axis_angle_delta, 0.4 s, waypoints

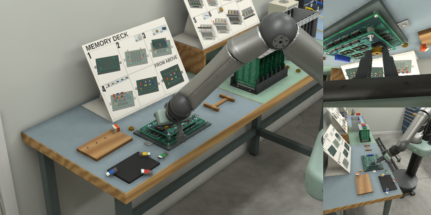R 619 102 74, 48 -51 -72, 73 68 1, 19. Base. Camera -7 1537 1004, 36 -80 -48, -92 -40 -2

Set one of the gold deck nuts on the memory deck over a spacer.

position: -0.9 -0.2 -1.0; rotation: -0.22 -0.09 -0.97 2.1; gripper: 0.0
base: 0.0 0.0 0.0
